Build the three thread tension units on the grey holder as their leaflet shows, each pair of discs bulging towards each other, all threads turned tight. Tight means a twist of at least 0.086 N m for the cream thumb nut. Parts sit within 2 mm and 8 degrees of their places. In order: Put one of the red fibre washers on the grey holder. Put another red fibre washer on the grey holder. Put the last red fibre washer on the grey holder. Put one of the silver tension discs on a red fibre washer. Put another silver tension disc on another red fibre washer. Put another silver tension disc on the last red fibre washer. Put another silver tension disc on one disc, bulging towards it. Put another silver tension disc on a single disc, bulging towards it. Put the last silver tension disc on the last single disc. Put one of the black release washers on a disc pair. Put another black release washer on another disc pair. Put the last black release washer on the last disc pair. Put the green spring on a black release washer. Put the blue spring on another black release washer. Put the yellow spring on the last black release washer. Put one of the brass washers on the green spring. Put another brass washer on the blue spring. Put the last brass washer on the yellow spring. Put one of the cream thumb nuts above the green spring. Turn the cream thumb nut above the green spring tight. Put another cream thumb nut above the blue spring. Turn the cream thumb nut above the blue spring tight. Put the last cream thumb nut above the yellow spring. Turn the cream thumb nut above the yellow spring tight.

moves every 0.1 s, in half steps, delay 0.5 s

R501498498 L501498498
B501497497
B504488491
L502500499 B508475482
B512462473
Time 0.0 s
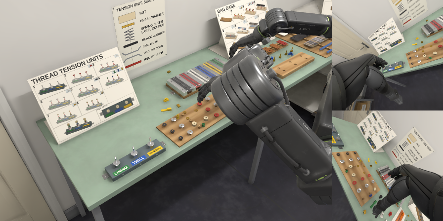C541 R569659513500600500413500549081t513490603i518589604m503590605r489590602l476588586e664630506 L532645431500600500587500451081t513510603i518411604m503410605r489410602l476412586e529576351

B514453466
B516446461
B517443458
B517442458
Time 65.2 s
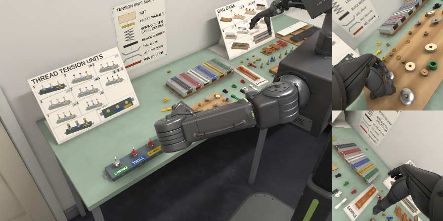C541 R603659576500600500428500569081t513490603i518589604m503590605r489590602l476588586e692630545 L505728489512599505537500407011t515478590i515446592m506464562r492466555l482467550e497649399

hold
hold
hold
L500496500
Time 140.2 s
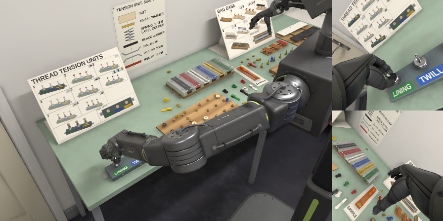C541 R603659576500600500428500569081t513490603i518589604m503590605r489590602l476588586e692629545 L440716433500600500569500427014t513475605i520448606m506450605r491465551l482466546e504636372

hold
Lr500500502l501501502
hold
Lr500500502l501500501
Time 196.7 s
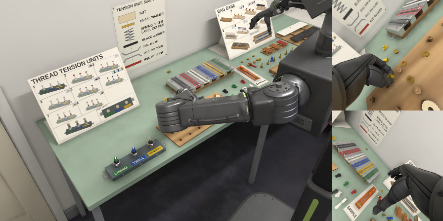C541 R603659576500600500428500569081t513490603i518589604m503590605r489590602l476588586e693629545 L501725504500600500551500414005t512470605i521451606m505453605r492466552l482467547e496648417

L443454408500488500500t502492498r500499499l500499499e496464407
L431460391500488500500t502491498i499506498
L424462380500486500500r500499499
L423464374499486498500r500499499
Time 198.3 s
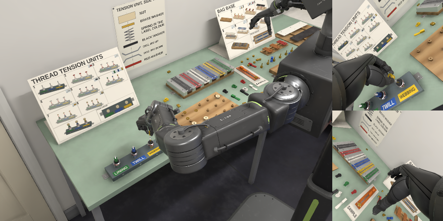C541 R603659576500600500428500569081t513490603i518589604m503590605r489590602l476588586e692630545 L472706457500600500563500422005t512469605i521452606m506453605r492465550l482466545e505635371

hold
hold
hold
L502498501
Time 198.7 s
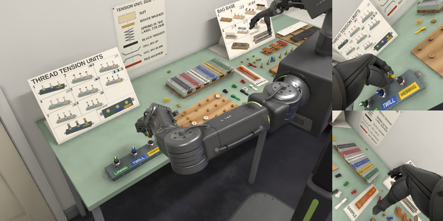C541 R603659576500600500428500569081t513490603i518589604m503590605r489590602l476588586e692630545 L472706457500600500563500422005t512469605i521452606m505453605r492465550l482466546e505635371

hold
Li498506498
hold
L501500498t502491497
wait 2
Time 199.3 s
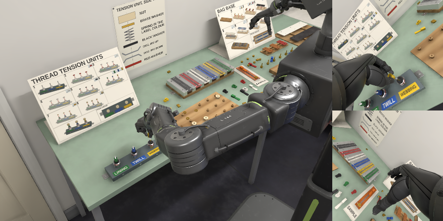C541 R603659576500600500428500569081t513490603i518589604m503590605r489590602l476588586e692630545 L472706457500600500563500422005t512469605i521452606m505453605r492465550l482466546e505635371

L501500498502500499500
L504502499503500497500i498507498l500500499
L504506499
L504508499
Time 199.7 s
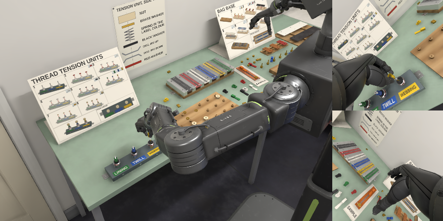C541 R603659576500600500428500569081t513490603i518589604m503590605r489590602l476588586e692630545 L472706457500600500563500422005t512469605i521451606m505453605r492465550l482466546e505635371

L502508499
L502508499
L502508499
L501508498
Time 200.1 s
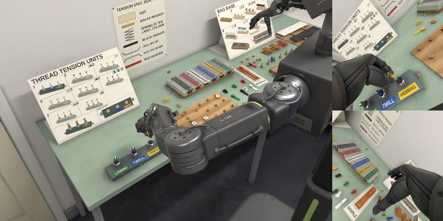C541 R603659576500600500428500569081t513490603i518589604m503590605r489590602l476588586e692630545 L472707457501600501563500422005t512469605i520451606m505453605r492465550l482466545e505635371

L501510498
L501512498
L502514499
L502514499
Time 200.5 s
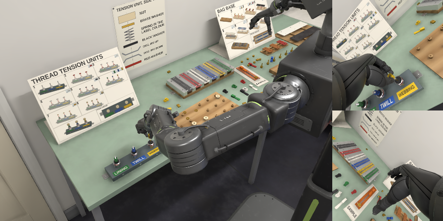C541 R603659576500600500428500569081t513490603i518589604m503590605r489590602l476588586e692630545 L472708457501600501563500422005t512469605i520451606m505453605r492465550l482466545e505635371

L500514500
L499514498e495500510
L501516498e495498510
L502514499
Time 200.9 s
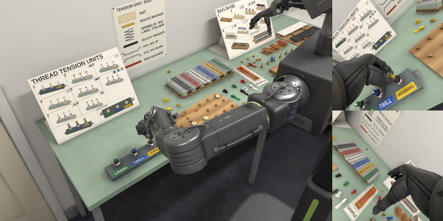C541 R603659576500600500428500569081t513490603i518589604m503590605r489590602l476588586e692630545 L472710457501600501563500422005t512469605i520451606m505453605r492465550l482466545e504636371

L502512499
hold
hold
hold
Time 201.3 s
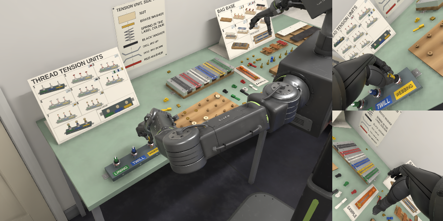C541 R603659576500600500428500569081t513490603i518589604m503590605r489590602l476588586e692630545 L472713457501600501563500422005t512469605i520451606m505453605r492465550l482466545e504636373

Lt501493498i499506498m500502500
Lt500498500i500502500m500501500
Lt500501500i500499500m500499500
Lt500501500i499498500
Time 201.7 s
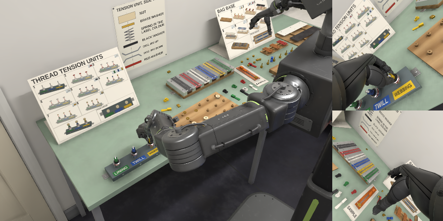C541 R603659576500600500428500569081t513490603i518589604m503590605r489590602l476588586e692630545 L472714457501600501563500422005t512469605i520451606m505453605r492465550l482466545e503636373

Lt500502500i499498500m500498500
Lt500502500i500497500m500497500
Lt501505499i500494499m500494499r500500501l500500501
Li500496499m500495500r500500502l500501503
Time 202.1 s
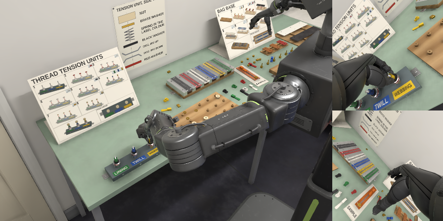C541 R603659576500600500428500569081t513490603i518589604m503590605r489590602l476588586e692630545 L472714457501600501563500422006t512470606i521451607m505453606r492465550l482466545e503636373

Lt500503499i500498499m500497500r500500503
Lt500501500i500501500r500500502l500501503
L501498498i500501500r500500502
L501490498t500499500i500501500
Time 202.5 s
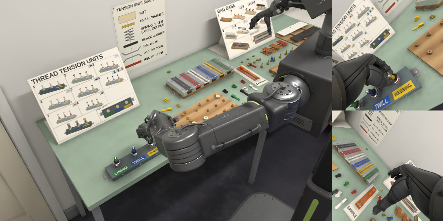C541 R603659576500600500428500569081t513490603i518589604m503590605r489590602l476588586e692630545 L472714457501600501563500422012t512473605i520447606m505449605r492465550l482466545e503636373

L501478498l500500501
L502460499r500501501
L502446499
L502446499
L501456498r500501501
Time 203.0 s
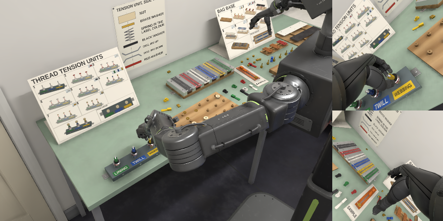C541 R603659576500600500428500569081t513490603i518589604m503590605r489590602l476588586e692630545 L472714457501600501563500422018t513476605i520446606m505446605r492465553l482467549e503636373

L501470498
hold
hold
L502498499
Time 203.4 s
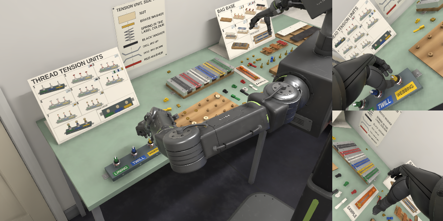C541 R603659576500600500428500569081t513490603i518589604m503590605r489590602l476588586e692630545 L472709457501600501563500422017t513475605i520446606m505446605r492466555l482467549e505635371

hold
hold
hold
Lt500504501i500495501m500503498
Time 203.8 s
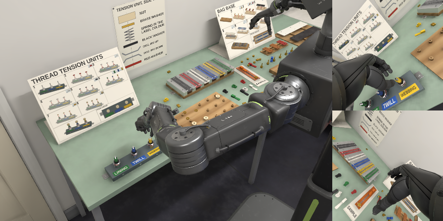C541 R603659576500600500428500569081t513490603i518589604m503590605r489590602l476588586e692630545 L472704457501600501563500422017t513475604i520446606m505446605r492466555l482467549e505634370

Lt500514502i498484502m499512488
Lt500526501i496473500m500517473
Lt500530498i496472497m501511466
Lt500523496i495480496m501505471
Lt500512497i496490497m500500485
Lm500501493
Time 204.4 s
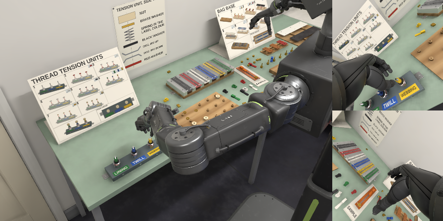C541 R603659576500600500428500569081t513490603i518589604m503590605r489590602l476588586e692630545 L472704457501600501563500422022t512479606i520440607m504451601r492467555l482467549e505634370

Lt500502500m500500498
hold
hold
hold
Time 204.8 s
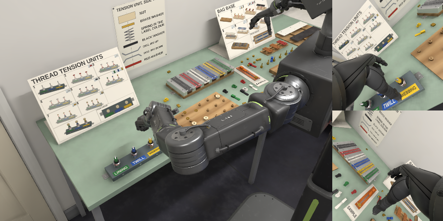C541 R603659576500600500428500569081t513490603i518589604m503590605r489590602l476588586e692630545 L472704457501600501563500422059t513509604i514412604m505463565r492467555l482467549e505634370

L510500507500502500500t500496501i499507501
L520502519500504500500t500492501i499514495
L539506541500506500500t500489497i500517488
L557510561500508500500t500489494i501513488
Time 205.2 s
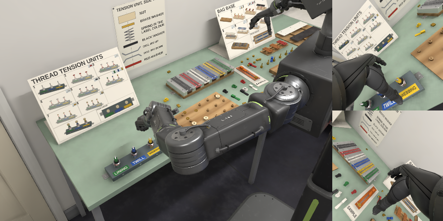C541 R603659576500600500428500569081t513490603i518589604m503590605r489590602l476588586e692630545 L472704457501600501563500422061t512511603i513411603m505463563r492467555l482467549e505634370

L573516581501510502500i501510492
L585522594501512502500i501510498e464506585
L593526600501512502500t501502491e465514602
L596532604500512500500t500499488i501505500e467518611
L599534605500510500500t500492491i500504500e473528618
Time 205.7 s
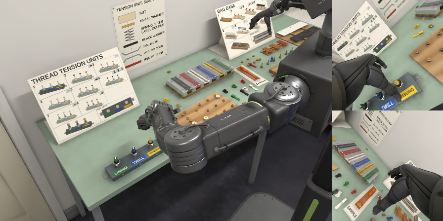C541 R603659576500600500428500569081t513490603i518589604m503590605r489590602l476588586e692630545 L476705460501600501561500421044t512503603i513428596m505463563r492467555l482467549e503634373

L599536605500510500500t500489494e481532622
L599536605500512500500t500490497i500502500e489532628
L597536606501512502500t500495499e498534632
L597536606502512501500t501498500
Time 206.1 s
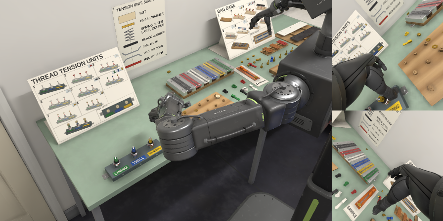C541 R603659576500600500428500569081t513490603i518589604m503590605r489590602l476588586e692630545 L488708475500600500556500417031t513495598i514439592m505463563r492467555l482467549e498636387

L596536604502510501500t501498500
L590534595502510499500t501497500
L580530585t500498499i501503499m500500499r500500499e528534606
L563522567t500498500i500500499r499500500
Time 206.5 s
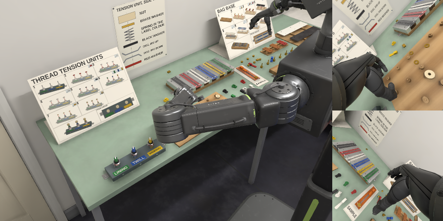C541 R603659576500600500428500569081t513490603i518589604m503590605r489590602l476588586e692629545 L502714492501600500552499414019t513484591i514442592m505463563r492467555l482467549e495641407

L547516547i500499500
L526508526r500500501
L513504511m500500501
hold
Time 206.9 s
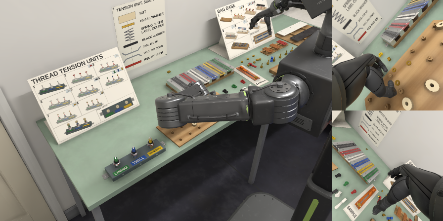C541 R603659576500600500428500569081t513490603i518589604m503590605r489590602l476588586e693629545 L516720508500600500547500412016t514481591i514442592m505463563r492467555l482467549e498647425

L502500499500502500500
hold
hold
hold
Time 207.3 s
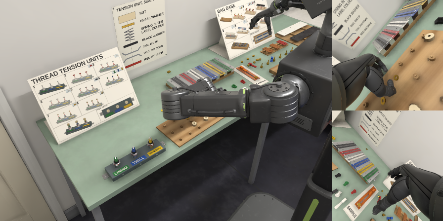C541 R603659576500600500428500569081t513490603i518589604m503590605r489590602l476588586e693629545 L523722516500600500546500411014t514479591i514442592m505463562r491467556l482467550e500649433

L499508496
L499520496
L499532496
L499538498
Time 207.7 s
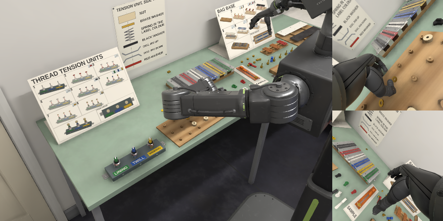C541 R603659576500600500428500569081t513490603i518589604m503590605r489590602l476588586e693630545 L524723516500600500545500411014t514479591i514442592m505463563r492467556l482467550e500650433

L499534498
L499526498
L499514498
hold
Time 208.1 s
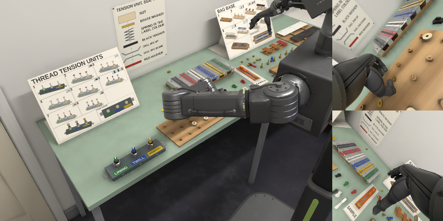C541 R603659576500600500428500569081t513490603i518589604m503590605r489590602l476588586e693629545 L524725516500600500545500411014t514479591i514442592m505463563r492467556l482467550e501651434

hold
Lt500497500i500503500
Lt500495500i500505500
hold
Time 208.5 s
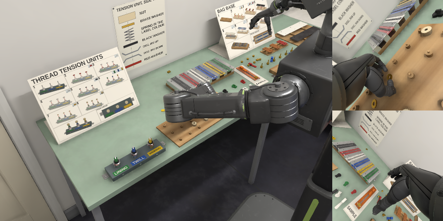C541 R603659576500600500428500569081t513490603i518589604m503590605r489590602l476588586e693629545 L524730516500600500545500411014t514479591i514442592m505463563r492467556l482467550e502654434

Li501505500
Li501505500
Lt501499500i501505500
Lt500498500i500505500
Lt500497500i500505500
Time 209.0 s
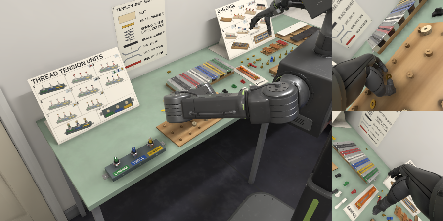C541 R603659576500600500428500569081t513490603i518589604m503590605r489590602l476588586e693629545 L524730516500600500545500411010t514476591i514445592m505463563r492467556l482467550e502654434

Lt500500499i500502499m500500499r500500499
Lt501498498i501504497m500500497r500500498l501499499
Lr500500497l501500498
Lt500495498i501505498m500500497
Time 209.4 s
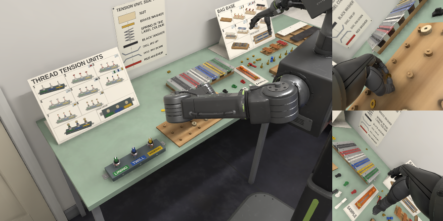C541 R603659576500600500428500569081t513490603i518589604m503590605r489590602l476588586e693630545 L524730516500600500545500411005t514474591i515450592m505463563r492467556l482467550e502654434

Lm500500497r500500497l500500498
L501500498l500500498
Lm500500497r500500498
hold
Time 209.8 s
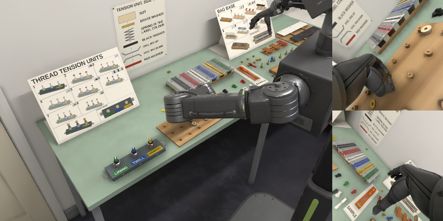C541 R603659576500600500428500569081t513490603i518589604m503590605r489590602l476588586e693630545 L524730516500600500545500411005t515474590i515451592m505463561r492467555l482467549e502654434

Lm500500498r500499498l500499499
hold
L499498498
L499492498
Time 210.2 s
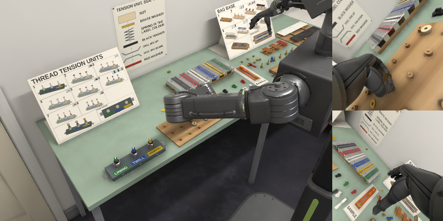C541 R603659576500600500428500569081t513490603i518589604m503590605r489590602l476588586e693629545 L524730516500600500545500411005t515474590i515451592m505463557r492467551l482467546e502654434

L499480498
L499466496
L495446491502498499500e487464491
L487434483502496499500
L464438462501492498500
L439452440501490498500
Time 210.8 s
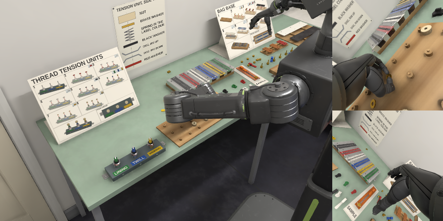C541 R603659576500600500428500569081t513490603i518589604m503590605r489590602l476588586e693630545 L524730516500600500545500411005t514474590i515451592m505463555r492466550l482466545e502654434

L419464419503488495500
L402470405503488495500e475464382
L393474395503488495500e482466372
L390474392503488495500e491462374
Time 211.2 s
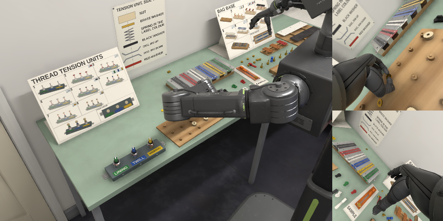C541 R603659576500600500428500569081t513490603i518589604m503590605r489590602l476588586e693629545 L522722515500600501546500411005t514474590i515451592m505463555r492466550l482466545e499648431

L390474390503488495500e500464375
L390474392503488495500
L390476392503488495500
L390476392503488497500
